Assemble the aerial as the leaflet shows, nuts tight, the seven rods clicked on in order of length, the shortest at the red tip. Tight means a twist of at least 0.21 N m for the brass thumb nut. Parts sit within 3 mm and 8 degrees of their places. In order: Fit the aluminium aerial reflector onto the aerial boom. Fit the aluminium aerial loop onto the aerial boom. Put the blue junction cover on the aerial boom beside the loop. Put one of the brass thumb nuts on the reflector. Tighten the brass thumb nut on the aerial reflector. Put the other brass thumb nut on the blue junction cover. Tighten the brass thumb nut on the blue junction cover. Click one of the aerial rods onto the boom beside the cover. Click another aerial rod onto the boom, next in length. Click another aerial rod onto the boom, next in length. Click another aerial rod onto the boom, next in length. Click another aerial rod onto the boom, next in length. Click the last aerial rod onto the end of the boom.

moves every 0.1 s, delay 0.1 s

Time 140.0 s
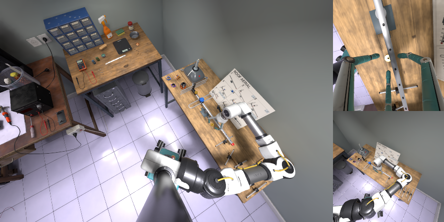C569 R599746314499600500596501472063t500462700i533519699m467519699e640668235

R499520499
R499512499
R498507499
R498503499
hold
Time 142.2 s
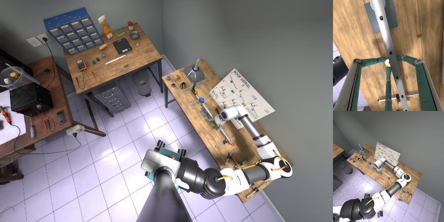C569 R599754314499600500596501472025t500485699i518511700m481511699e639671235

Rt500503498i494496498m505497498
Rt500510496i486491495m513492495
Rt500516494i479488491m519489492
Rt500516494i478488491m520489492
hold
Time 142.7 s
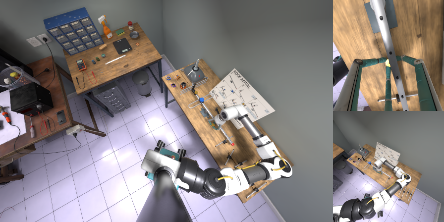C569 R599754314499600500596501472021t500487699i517510699m483509699e639671235

R500497498t500514495
R506492494500505500500m520490493
R513486488500511500500i479487492
R518484480500513500500
R520486473500512499500
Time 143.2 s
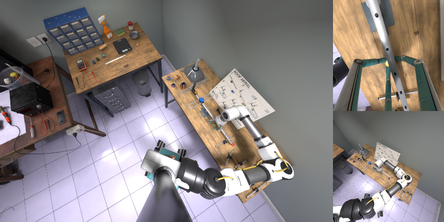C569 R601752312499600500594501467021t500488698i517510699m483509699e640669232

R521490465500510499500
R523493458500510500500t500513496i479487491m521491493
R524495453499508500500
R525495452499507500500
R524496454
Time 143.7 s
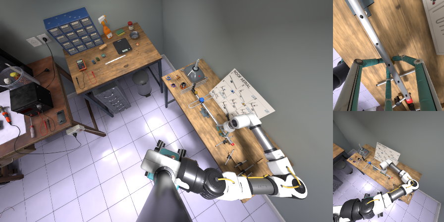C569 R612748296500600500587500452021t500488698i517509699m484510699e641663213

R523497456
R523498456500501500500
R522498457
R521499459i478489491m519490492
R519499462
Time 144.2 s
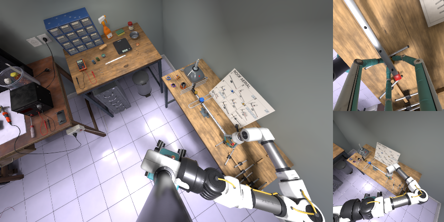C569 R622747277500600500586500448021t500488698i517509699m484510699e637653191

R515498468e487485468
R510495473
R503486482
R498477489
R496469495500499500500
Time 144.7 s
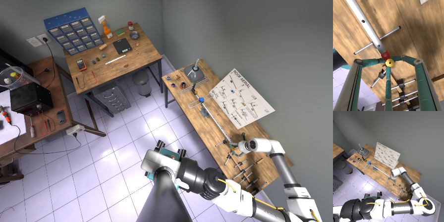C569 R629746263500600500586500448021t500488698i517509699m484509699e632646178

R496464498500496500500
R497460500499487500500
R496459504499478500500
R492466513499474500500
R487475524500473500500i477489491m520491493
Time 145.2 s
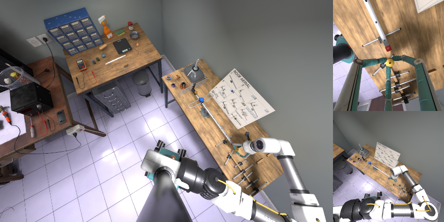C569 R628730262500600500592500460021t500488698i517509699m484509699e630644175

R480485539500472500500
R474490552500470500500
R469493561500468500500
R467494566500467500500e519528577
R465493567500466500500e513524580
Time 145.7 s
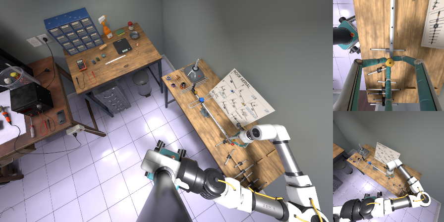C569 R619723280500600500600500504021t500488698i517510699m484510699e638652194

R465493568500466500500e507519580
R465493568501466500500
R465493568501466500500
R465493567501465499500
R465493567501465499500
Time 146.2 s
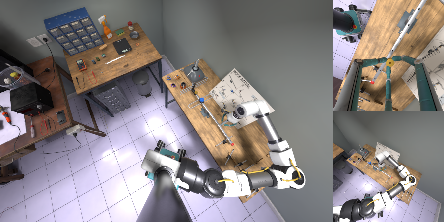C569 R605721310499600499584501554021t500488698i517510699m484510699e641662231

R466493567501466499500
R466493567501466500500
R466493567501466500500
R466493566501466500500
R467493562501468500500
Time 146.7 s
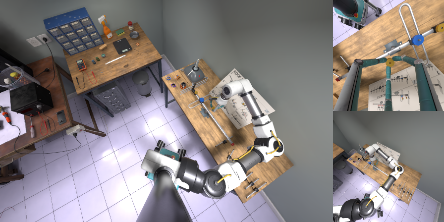C569 R591719340500600499544501590021t500488698i517510699m484510699e631663264

R471494556501471499500
R478500543501477499500
R485506529501484500500
R492511514501492500500t501512496m521492492
R496510506
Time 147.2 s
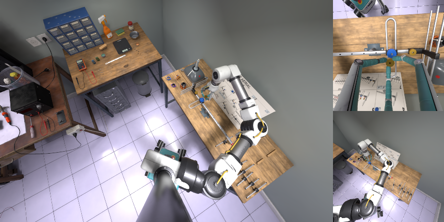C569 R580718363500600498505502600021t500488698i517510699m484510699e617661284

R498506501
R499503499501500500500
R499500499
R499499499
hold
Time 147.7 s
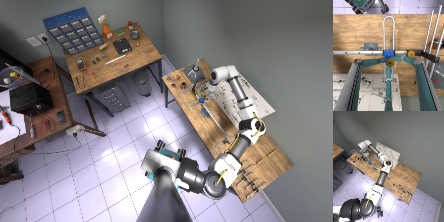C569 R579722365500600499502501600021t500488698i517510699m484510699e616662285

hold
R493501494501500500500
R488504490502500499500
R488505490
R493504495
R497504498
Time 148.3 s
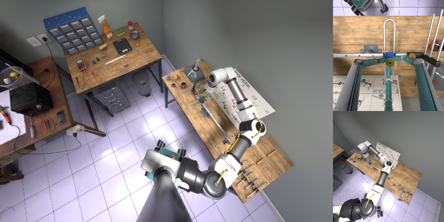C569 R576723363501600501502499600021t500488698i517510699m484510699e617663284

R499504499
R499504499
R499504499
R498504499
R498503499
